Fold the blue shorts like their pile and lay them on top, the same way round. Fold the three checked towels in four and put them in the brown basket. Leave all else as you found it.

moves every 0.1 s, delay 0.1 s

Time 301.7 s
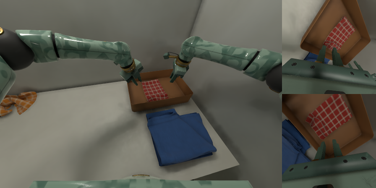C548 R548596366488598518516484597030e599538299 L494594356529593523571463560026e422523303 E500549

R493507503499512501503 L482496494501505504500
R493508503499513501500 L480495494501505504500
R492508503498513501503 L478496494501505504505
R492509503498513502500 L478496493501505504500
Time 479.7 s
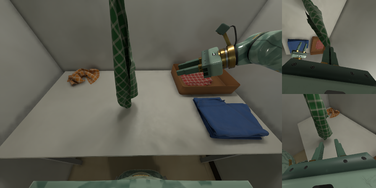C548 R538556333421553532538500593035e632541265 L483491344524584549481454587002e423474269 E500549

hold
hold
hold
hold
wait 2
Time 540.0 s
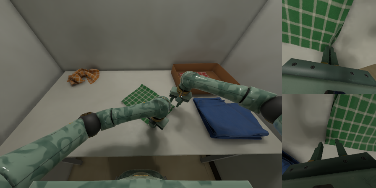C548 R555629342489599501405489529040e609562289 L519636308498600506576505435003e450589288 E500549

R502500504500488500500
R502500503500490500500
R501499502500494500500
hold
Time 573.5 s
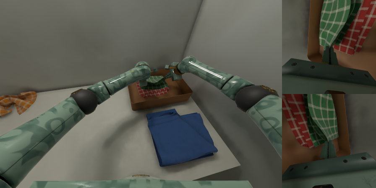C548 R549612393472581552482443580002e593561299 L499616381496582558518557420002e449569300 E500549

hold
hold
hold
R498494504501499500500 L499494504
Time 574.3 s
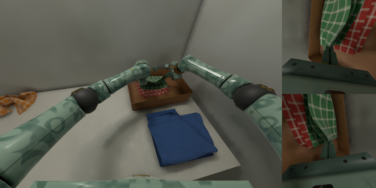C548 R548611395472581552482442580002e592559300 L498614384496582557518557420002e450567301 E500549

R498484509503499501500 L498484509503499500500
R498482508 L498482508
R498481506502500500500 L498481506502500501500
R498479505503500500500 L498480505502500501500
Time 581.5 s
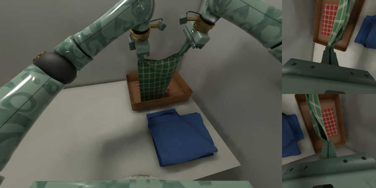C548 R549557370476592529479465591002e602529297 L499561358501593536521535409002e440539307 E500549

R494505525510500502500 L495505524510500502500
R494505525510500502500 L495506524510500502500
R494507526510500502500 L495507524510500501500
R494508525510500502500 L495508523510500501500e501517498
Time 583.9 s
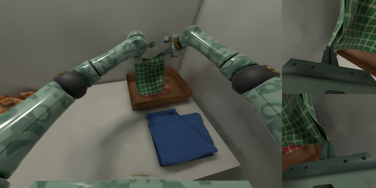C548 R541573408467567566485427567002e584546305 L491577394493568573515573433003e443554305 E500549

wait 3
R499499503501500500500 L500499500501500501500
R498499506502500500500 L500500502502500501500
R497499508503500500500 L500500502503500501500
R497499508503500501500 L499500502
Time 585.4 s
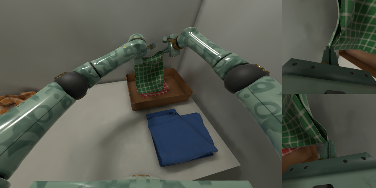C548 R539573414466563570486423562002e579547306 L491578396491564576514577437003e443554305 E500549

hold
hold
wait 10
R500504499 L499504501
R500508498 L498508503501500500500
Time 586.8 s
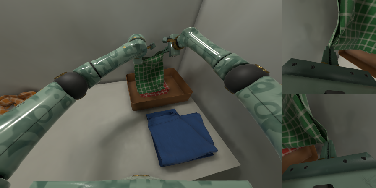C548 R539573414466563570486423562002e579547306 L491578396491564576514577437003e443554305 E500549

R500511497501501500500 L498511504
R501511496 L498512505502500500500
R501512496501500500500 L499513504
R501512496501500500500 L499513504
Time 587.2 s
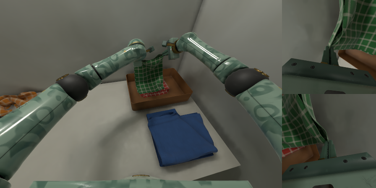C548 R540578413467563571486423562002e581550306 L490583398491563577514578439003e443556305 E500549

R501514495 L499514505501500500500
R501515494501500500500e509507496 L499516505
R501516492e510506496 L500517501
R502517490499500500500 L500517497499500499500
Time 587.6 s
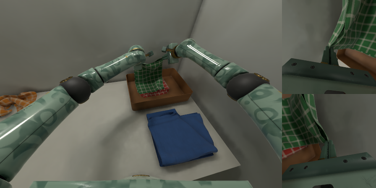C548 R540585411467562572486422561002e584553304 L489590400491562578514578439003e445558304 E500549

R503517488496500499500 L501516491497500499500
R503517486495500499500 L502516486495500499500
R503517484494500499500 L503517483494500499500
R503517483494500498500 L504516482494500499500
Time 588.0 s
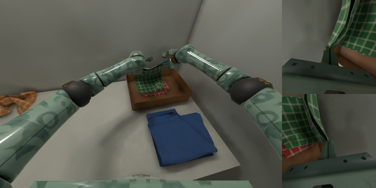C548 R541593406468566568486425565002e588556302 L490597396492566574515575435003e444562303 E500549

R503517483494500498500 L504516483494500499500
R503517484494500499500 L503516484494500499500
R503516485494499499500 L503515485494500499500
R503515485494499499500 L503515485494500498500
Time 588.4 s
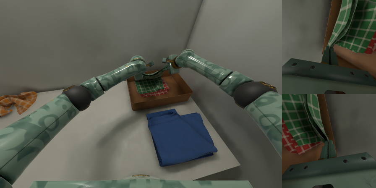C548 R543600399470572562484432571002e591558300 L492605389493573568516568429003e443566302 E500549

R503514486495500499500 L502514486495500499500e497504499
R502514487495500499500 L502514488495500499500
R502514489495500499500 L502512489495500499500
R502513489496500499500 L502511490495500499500
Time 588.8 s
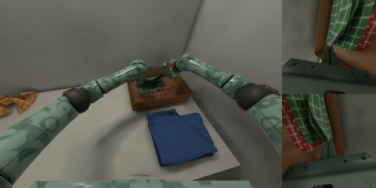C548 R544606394471577556483438576002e594560299 L493611384495578563517562424002e442568301 E500549

R502511490496500499500 L502510491496500499500
R502510491496500499500 L502510491496500499500
R501511492496500499500 L502510492497500499500
R501510492497500499500 L502509493497500499500
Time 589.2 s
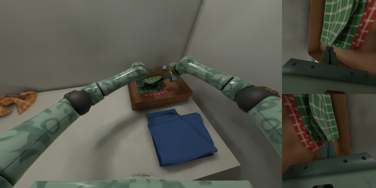C548 R545612390472581552482443580002e595561298 L494616380496581558518558420002e442570300 E500549

R501505495 L501505495
R501501498 L500502498499500500500
hold
hold
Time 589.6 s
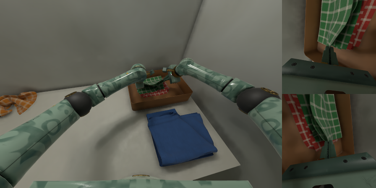C548 R545614388473582550481444581002e595562297 L494618379496583556519556419002e442572299 E500549

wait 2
R500503498 L500503497
R500508496499500500500 L501507495499500501500
R501512495 L501510494499499502500
R501513494499501499500 L502511493
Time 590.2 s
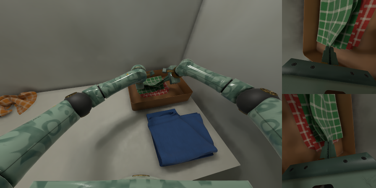C548 R545616388473582550481445581002e595563297 L494619378496583556518556419002e443572299 E500549

R501515493 L501514493499499501500
R501515492 L501514493499499501500
R502514492 L501514493
R502513492 L502513493
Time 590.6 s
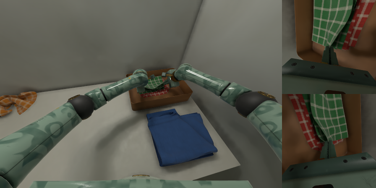C548 R546622385474583549482445582002e596566296 L495625375493583555518555419002e444575298 E500549

R501510494 L501511494
R500508494 L501509495
R500505496 L500505497
L500501499
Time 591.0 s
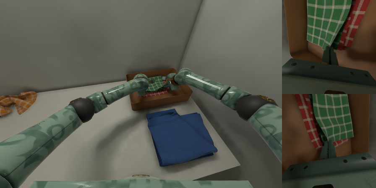C548 R546627382474583549482445582002e597568294 L496630373493583555519555419002e444577296 E500549

hold
hold
R500499500500500500512 L500499499500500500511
hold
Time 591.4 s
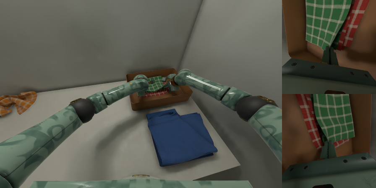C548 R546627382474583549482445582002e597568294 L496631373493583555519555419002e444578296 E500549

hold
hold
R500499498 L500499499
R502496492498500499500 L501496493498500500500
R504492487497500498503 L503492486496500500503
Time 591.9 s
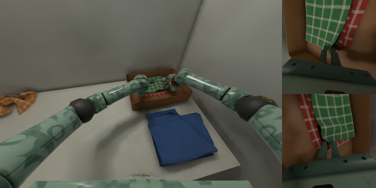C548 R546627382474583549482446582014e597568294 L496630372493584554519555418013e444578296 E500549

R503486488496500498500 L503486486495500499500
R501483493495501498504e504486504 L502482490495500499504
R500479496495501497500e501483507 L501478494495500499500
R500475497495501496503 L501473495494500499503
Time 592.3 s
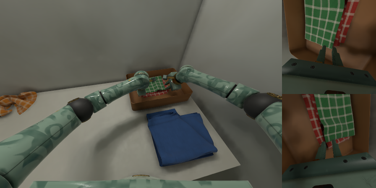C548 R548621378477587544481452585021e600564294 L497624367494587548519549415021e443577297 E500549

R501472497495501497500 L501469494495500499500e499485507
R501470496495501497500 L501468493496500499500
R501470496496501497500 L501469494496500499500
R500471496497501497503 L501469495496500500504
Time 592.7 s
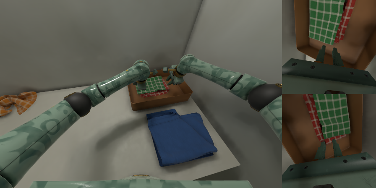C548 R548609376482591538480458589024e600557296 L497612365496591542520542412024e442572299 E500549

R501472496497501497500 L501470495496500500500
R501473496497501497500 L501471495497500499500
R500476496497500497500 L501474495497500499500
R500478496498500498503 L500476496497500500500
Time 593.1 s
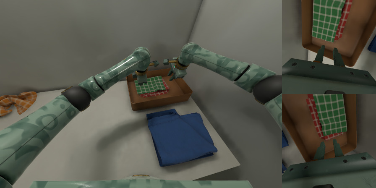C548 R548598375487593535480463591027e600550298 L498599363497593538521537410028e442567302 E500549

R501480496498501498500 L501479496497500500500
R501483496498501498500 L501482497498500500503
R500490497 L500489498
R500496499
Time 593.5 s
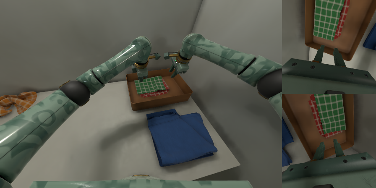C548 R548590373490594532479466592030e599545299 L498591362497594534521534408031e443561303 E500549

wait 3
L500499499
hold
hold
L493497499500496499500
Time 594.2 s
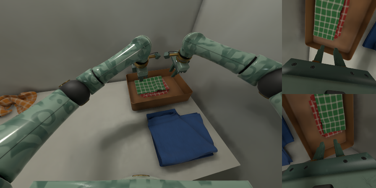C548 R549590373489594532479466592030e599544299 L498591362497594534521534408031e443561303 E500549

L485495499500492497500
L480495500500490497500
L480495500499489497500
L479494500499488497500
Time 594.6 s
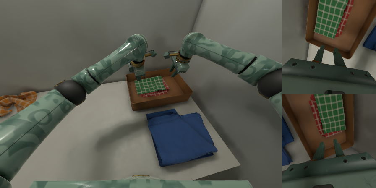C548 R549590373489594532479466592030e599544299 L493589362497594534530533411031e439561304 E500549

L477494500500488497503
L474494501500487497500
L472494502499486496500
L470494502499485496500
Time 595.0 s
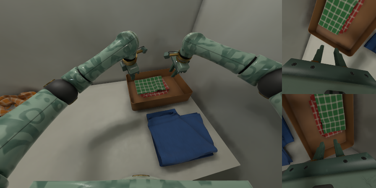C548 R549590373489594532479466592030e599544299 L483587362495594533547531418034e431560303 E500549

L468495502499484496500
L467496503500484496500
L466497504500483495500
L464498504499482495503e478501493
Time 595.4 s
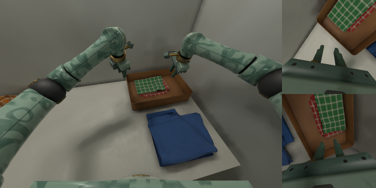C548 R549590373489594532479466592030e599544299 L470585363494595531567527431034e422558302 E500549

L463499504499483494500
L462500505499483494500
L463500506499483494500
L464500507499484494500
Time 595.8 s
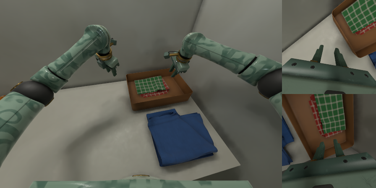C548 R549590373489594532479466592030e599544299 L454585365494596529584520450037e412558299 E500549

L465500508499485494500
L466500508499485495500
L467500507499486495503
L469500507499487495500
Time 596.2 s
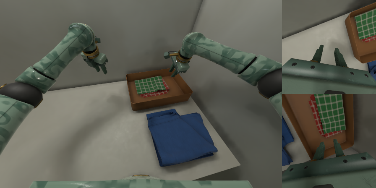C548 R549590373489594532479466592030e599544299 L439585368496596526595511471037e405557296 E500549

L471500508499488496500
L473501508500489496500
L475501507500490496500
L476501506500490496500
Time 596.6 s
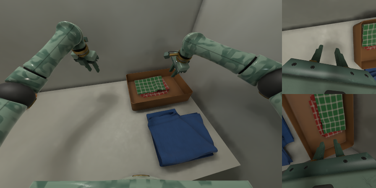C548 R549590373489594532479466592030e599544299 L426585371499597524599504489040e402556294 E500549

L477500506500491497500
L486500504500494499500
L496500501500498500500
hold
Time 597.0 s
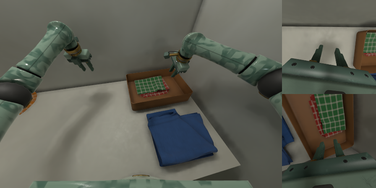C548 R549590373489594532479466592030e599544299 L417586373500597524600500501040e401555293 E500549

L500499499
hold
hold
B500501500
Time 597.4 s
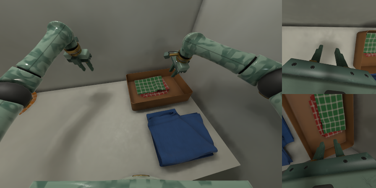C548 R549590373489594532479466592030e599544299 L417586373500597524600500501040e401555293 E500549

B499506502
B497513504
B495519506
B494526508
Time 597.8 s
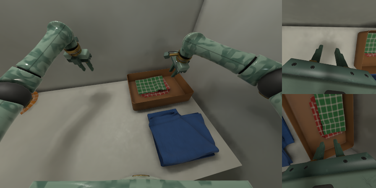C548 R548590373489594532479466592030e598544299 L417586373499597524600500501040e400555293 E500549

B492532509
B491537511
L499500499 B490541512
B489546514
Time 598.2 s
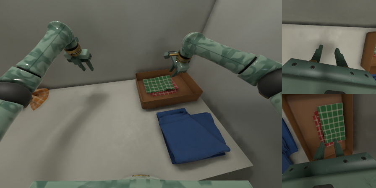C548 R548590373489594532479466592030e599544299 L417586373500597524600500501040e400555293 E500549

B488549515
B487553516
B486554516
B486556517
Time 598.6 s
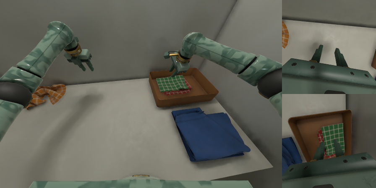C548 R548590373489594532479466592030e599544299 L417586373500597524600500501040e401555293 E500549

B486556517
B486555517
B486555517
B487552516
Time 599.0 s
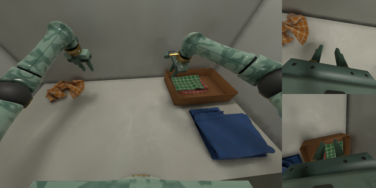C548 R549590373489594532479466592030e599544299 L417586373500597524600500501040e401555293 E500549

B488550515
B489546514
B490541512
B491537511
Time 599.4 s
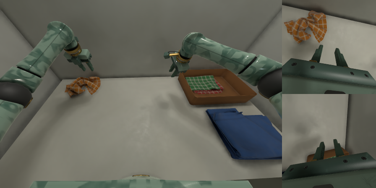C548 R549590373490594532479466592030e600544299 L418586373500597524600500501040e401555294 E500549

B492533509
B494526508
B496520506
B497513504
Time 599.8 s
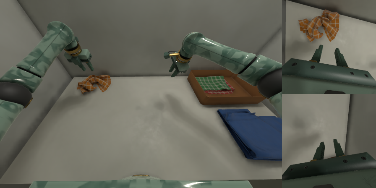C548 R549590373490594532479466592030e600544299 L418586373500597524600500501040e401555294 E500549

B498506502
hold
hold
hold
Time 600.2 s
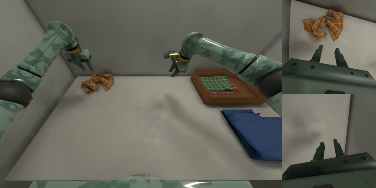C548 R549590373490594532479466592030e599544299 L417586373500597524600500501040e401555294 E500549

hold
hold
hold
hold
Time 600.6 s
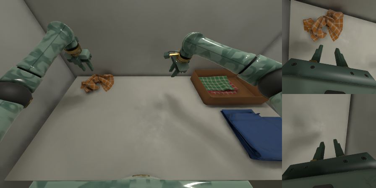C548 R549590373489594532479466592030e599544299 L417586373500597524600500501040e401555294 E500549

hold
B504500500
B509500500
B513500499
B516500499
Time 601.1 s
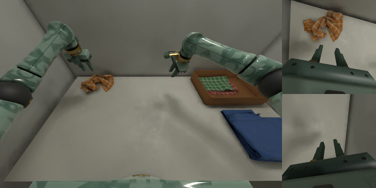C548 R548590373489594532479466592030e599544300 L417586374500597524600500501040e401555294 E500549

B517500499
B517500500
B514500500
B510500500
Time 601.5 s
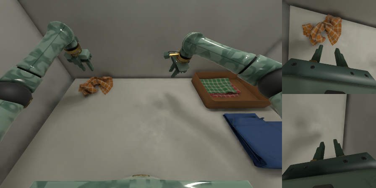C548 R549590373489594532479466592030e599544299 L417586373500597524600500501040e401555293 E500549

B505500499
hold
hold
hold
